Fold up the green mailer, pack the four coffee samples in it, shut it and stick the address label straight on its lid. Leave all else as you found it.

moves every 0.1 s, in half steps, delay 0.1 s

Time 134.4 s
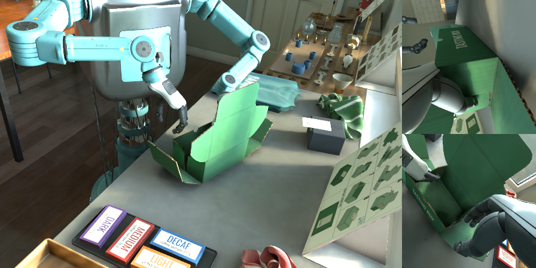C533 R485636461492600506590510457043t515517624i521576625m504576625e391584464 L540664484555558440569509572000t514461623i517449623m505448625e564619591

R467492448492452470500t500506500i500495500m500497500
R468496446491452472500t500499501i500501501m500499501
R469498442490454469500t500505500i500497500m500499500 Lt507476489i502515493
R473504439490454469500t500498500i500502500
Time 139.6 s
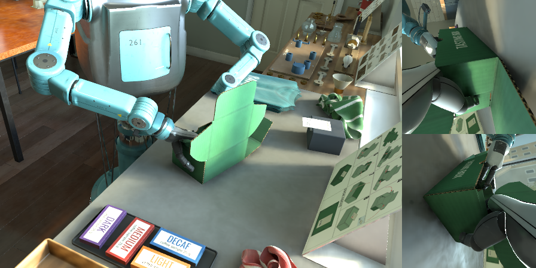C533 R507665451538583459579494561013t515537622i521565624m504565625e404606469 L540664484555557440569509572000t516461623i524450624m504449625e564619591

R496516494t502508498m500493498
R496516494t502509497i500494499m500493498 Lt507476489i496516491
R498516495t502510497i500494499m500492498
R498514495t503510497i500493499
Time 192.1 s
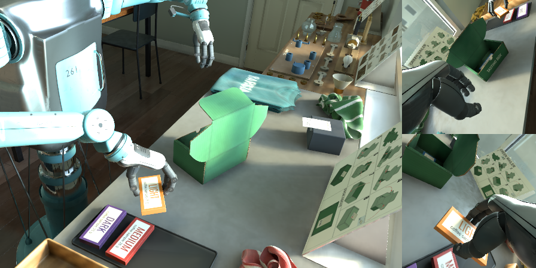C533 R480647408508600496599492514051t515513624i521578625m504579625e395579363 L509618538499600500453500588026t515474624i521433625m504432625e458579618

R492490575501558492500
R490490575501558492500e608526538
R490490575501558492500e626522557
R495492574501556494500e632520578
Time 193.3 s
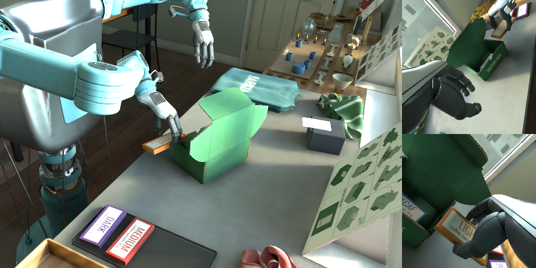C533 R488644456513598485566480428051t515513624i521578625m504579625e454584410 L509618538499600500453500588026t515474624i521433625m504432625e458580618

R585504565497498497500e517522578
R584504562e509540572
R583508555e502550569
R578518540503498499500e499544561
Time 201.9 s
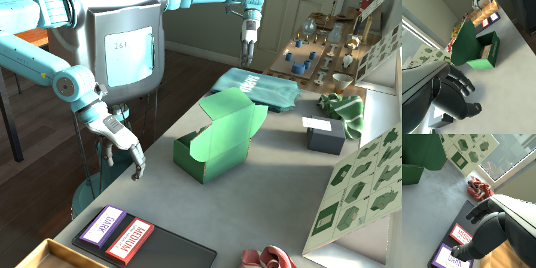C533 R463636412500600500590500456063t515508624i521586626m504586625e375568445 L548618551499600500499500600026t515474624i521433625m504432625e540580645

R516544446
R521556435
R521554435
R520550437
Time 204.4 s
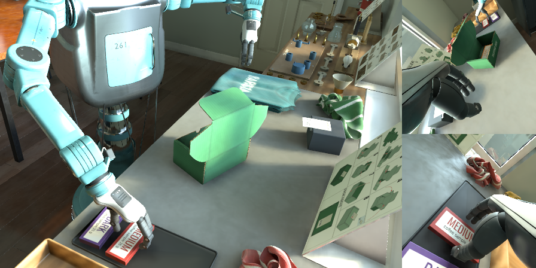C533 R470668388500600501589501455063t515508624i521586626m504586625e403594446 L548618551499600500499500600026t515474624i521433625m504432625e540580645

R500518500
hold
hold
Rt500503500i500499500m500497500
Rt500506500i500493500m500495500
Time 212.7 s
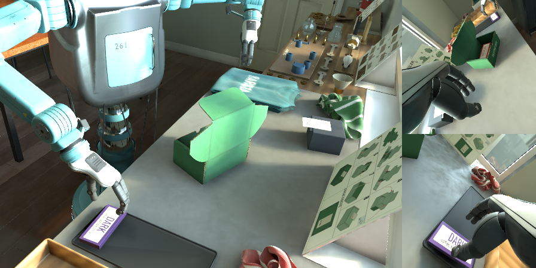C533 R454655400501600500592500461062t515508625i521585625m504586625e375580445 L548618551499600500499500600026t515474624i521433625m504432625e540580645

hold
hold
hold
R499528502499500502500
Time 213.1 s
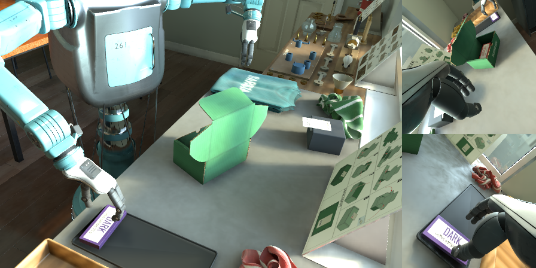C533 R453656398500600500593500463062t515508625i521585625m504586625e377582445 L548618551499600500499500600026t515474624i521433625m504432625e540580645

R497552501
R499554502
R500540500
R500530500
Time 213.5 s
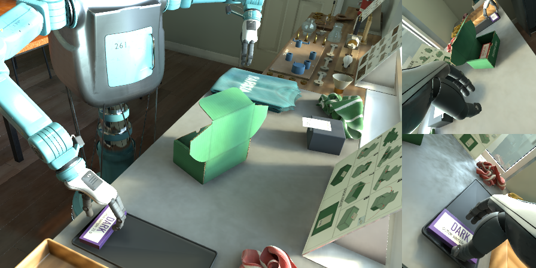C533 R453666398499600500593501463062t515508625i521585625m504585625e379587445 L548618551499600500499500600026t515474624i521433625m504432625e540580645

R500524500
R500514500
hold
R500502500
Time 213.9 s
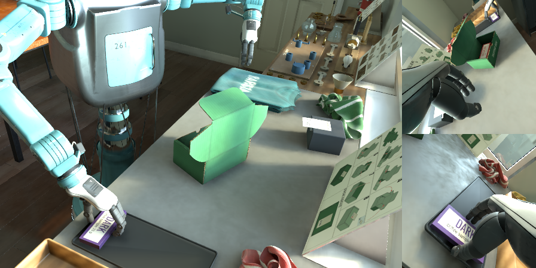C533 R453669398499600500593501463062t515508625i521585625m504585625e380589445 L548618551499600500499500600026t515474624i521433625m504432625e540580645

Rt500504500i500495500m500495500
hold
Rt500499500i500495500m500495500
Ri500495500m500495500
Rt500503500i500499500m499500500
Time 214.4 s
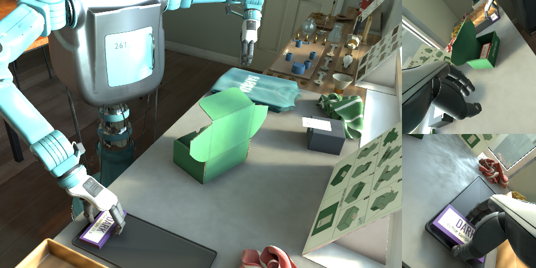C533 R453670398499600500593501463057t515509625i521580625m504580625e380589445 L548618551499600500499500600026t515474624i521433625m504432625e540580645

Rt500508500i500497500m500499500
Rt500510500i500496500m500499500
hold
Rt500509499i500495499m500497499
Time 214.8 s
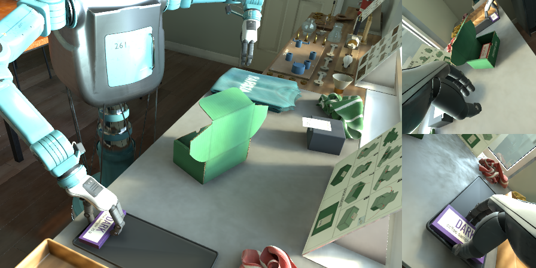C533 R453670398499600500593501463051t515512625i521577625m504578625e380589445 L548618551499600500499500600026t515474624i521433625m504432625e540580645

Ri500495499
Rm500497500
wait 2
R500484500498500499500
R502462501499502497500
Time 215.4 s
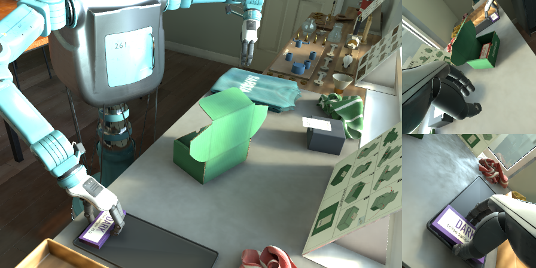C533 R453669398499600500593501463051t515512624i521577625m504578625e380588445 L548618551499600500499500600026t515474624i521433625m504432625e540580645

R506430507497504497500
R510412522497508497500e468444503
R520424549497516497500
R530448573498520495500e473472505
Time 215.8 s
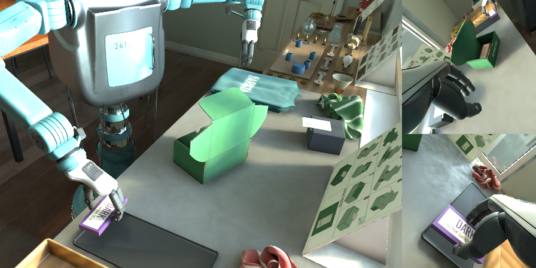C533 R454654401502600498591498459051t515512624i521577625m504578625e374578445 L548618551499600500499500600026t515474624i521433625m504432625e540580645

R541466589497522492500
R545472595495524491500
R547474599495526491500
R547478599495526491500
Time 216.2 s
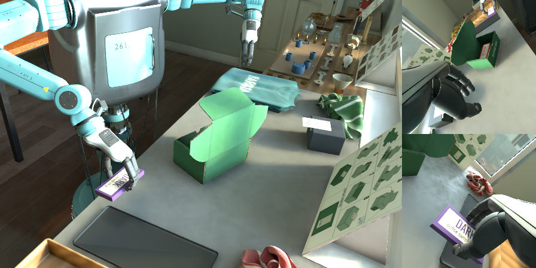C533 R463647420506600494583492444051t515512624i521577625m504578625e372578446 L548618551499600500499500600026t515474624i521433625m504432625e540580645

R550480598496526489500
R553484597496526489500t502508499
R559490593496520494500e593504489
R565498589497514497500e610504495
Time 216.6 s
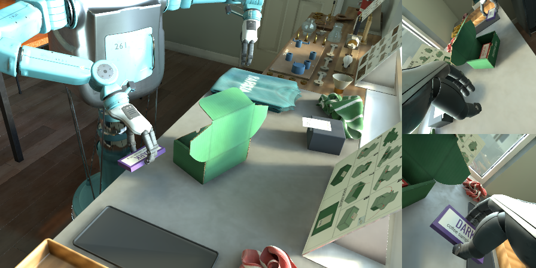C533 R474643441511599489570484430051t516512624i521578625m504578625e385580443 L548618551499600500499500600026t515474624i521433625m504432625e540580645

R573504581495508496500e611512502
R577508572494502495500e609520512
R581506568495500496500e605518519
R582508566497500497500e604516528
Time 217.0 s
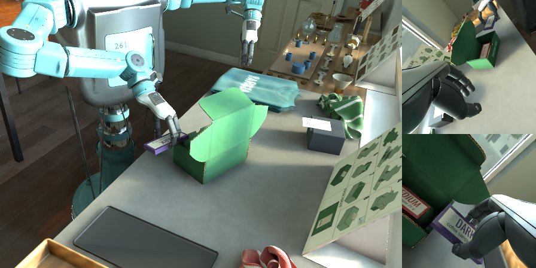C533 R490644457514598484566479428051t516512624i521578625m504578625e409583445 L548618551499600500499500600026t515474624i521433625m504432625e540580645

R584506562497500497500t499508500m500497499e599514534
R584506558e592514540
R579514549502498501500e581516544
R572524535506498505500e567516541
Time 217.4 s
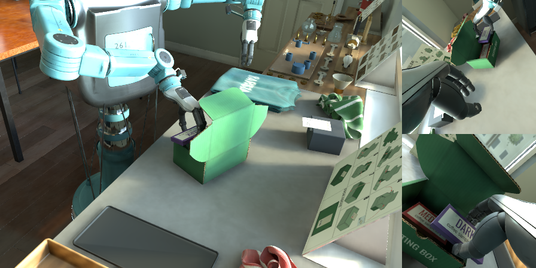C533 R508645470515597483566477428051t516512624i521578625m504578625e429587454 L548618551499600500499500600026t515474624i521433625m504432625e540580645

R557538515511500509500
R540552499518500515500
R524554491519500515500
R511544490518500515500
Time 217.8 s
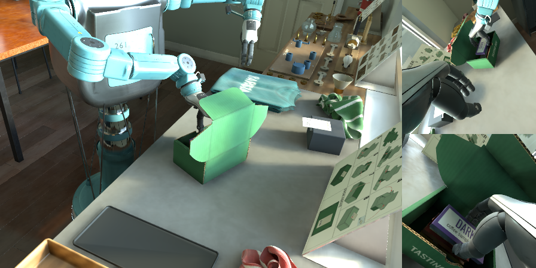C533 R518653473508599491567488427051t515512624i521578625m504578625e436590459 L548618551499600500499500600026t515474624i521433625m504432625e540580645

R503526493511500509500
Rt500507500m500498500
Rt500503500i500498500m500499500
R500500500t500499500i500501500m500501500
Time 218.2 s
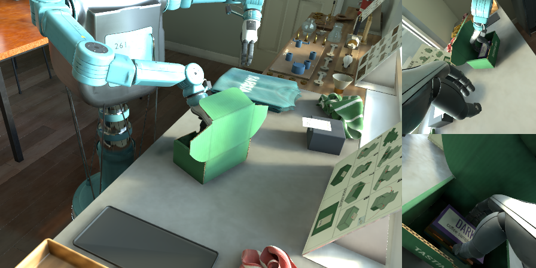C533 R519659472500600499567499426051t515512625i521578625m504578625e437593460 L548618551499600500499500600026t515474624i521433625m504432625e540580645

Rt500499500m500501500
Rt500498500i500502500m500502500
Rt500498500i500502500m500503500
Rt500496500i500505500m500505500
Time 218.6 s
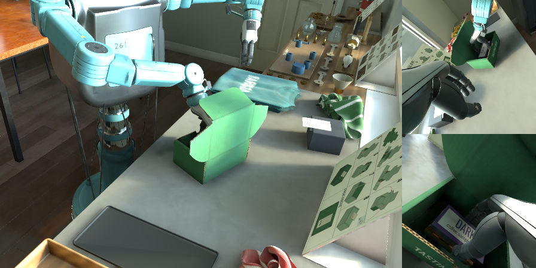C533 R519659472500600499567499426055t515510625i521579625m504580625e437593460 L548618551499600500499500600026t515474624i521433625m504432625e540580645

Ri500506500m500506500
Rt500498500i500505500
hold
Rt500501500
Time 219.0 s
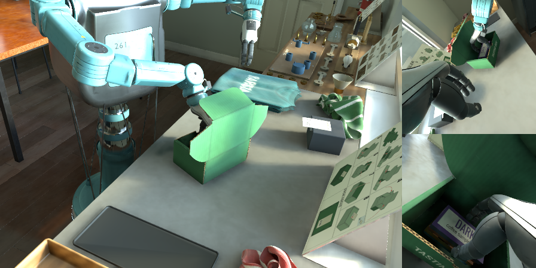C533 R519659472501600499567499426064t515507625i521585625m504586625e437593461 L548618551499600500499500600026t515474624i521433625m504432625e540580645

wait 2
R497484503494500495500 L512504459493486515500
R493466506486500487500e493480490 L525506417489474528500
R485452509481500483500 L530510400487468534500
R473444507481500483500 L529510399487468534500
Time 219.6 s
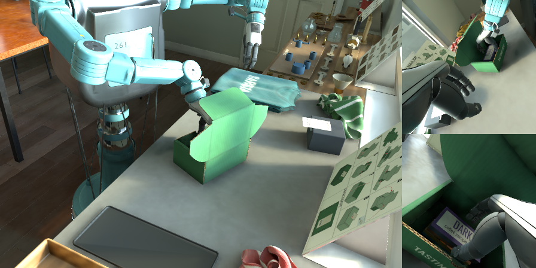C533 R519654473507599493567490427063t515508625i521586625m504586625e436590459 L551619540486599495487503599026t515474624i521433625m504432625e545584635

R452450496484500486500 L528508401484468535500
R436466477491500491500 L528508401484466535500
R424482459e429480459 L528510401485466533500
R419490446e414478457 L528510401485466533500
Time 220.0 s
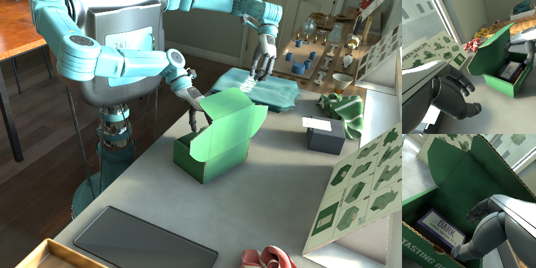C533 R510646471516597483566477428063t515508625i521586625m504586625e429587454 L556620521467592481465507593026t515474624i521433625m504432625e549588623

R417494440501500503500e406484461 L528510401485466533500
R417496436503500503500e400486468 L527512402485468533500
R418494434504500506500e397482475 L524510410486470531500e498516431
R421494433508500506500t500502500i500497500m500497500e389484483 L520510423488472525500
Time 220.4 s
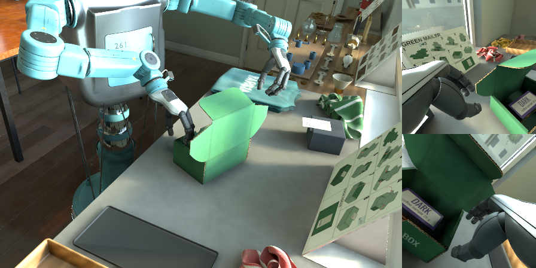C533 R492644459515597484566478428063t515508625i521586625m504586625e409583445 L561622499452579463443504582026t515474624i521433625m504432625e550593606

R426492431520498494500t500508500i500491500m500492500e374486493 L513504453493482515500
R438488432531496481500t500511500i500488500m500488500
R472464441536496475500t500511500i500488500m500488500
R509440451538496475500t500510500i500489500m500488500
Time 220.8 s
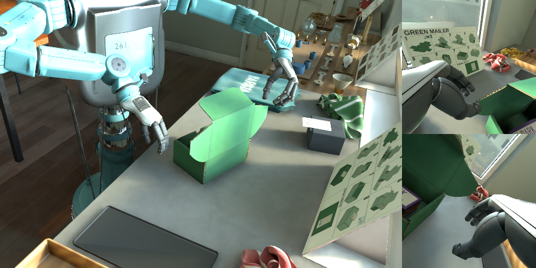C533 R476641443522598501566486426046t515516625i521576625m504577625e378580444 L563623488448571453433500574026t515474624i521433625m504432625e550595598

R536430459538496475500t500509500i500495500m500495500
R551434466537496473500t500503500i500496500m500496500
R561448466537496473500t500504500
R567464464537496473500t500503499i500496499m500497499
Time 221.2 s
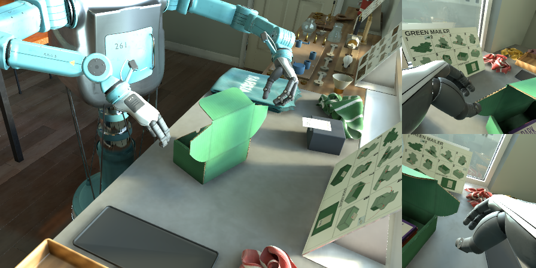C533 R483629437537590524567493426030t515524625i521569625m504569625e376577445 L564623489448571453432500574026t515474624i521433625m504432625e550595598

R567484464533498476500t500502500i500499500m500499500
R559496467527500479500i500501500
R535502481517500488500e534516498
R511502494507500494500i500501500
